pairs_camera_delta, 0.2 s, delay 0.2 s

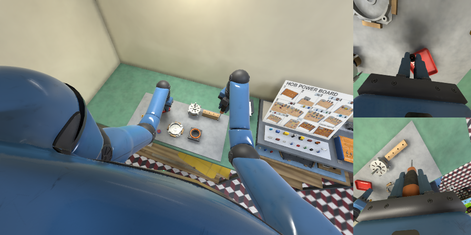R 261 -51 801, 0 50 87, 71 61 -35, 30. L -74 -58 1004, 0 50 86, -94 -28 17, 15. Base. Head 25 60. Camera 912, 0 -49 -87

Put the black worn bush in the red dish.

R: position x=+0 y=+0 z=+0 grip=-6 | L: position x=-22 y=-40 z=+22 rotation rx=+0.5 ry=+0.0 rz=+0.0 grip=-15 | base forward=+0 left=+0 turn_left=+0.0 | head pan=-0.1 tilt=+0.0
